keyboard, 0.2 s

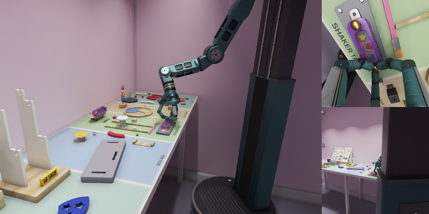R 56 400 1063, 0 100 1, -40 -1 92, 11, tips 0 -14 136, 12 7 136, -12 7 136. Base. Camera 428, 1 30 95, 100 -3 0

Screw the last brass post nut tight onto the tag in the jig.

> r1 e24 x11
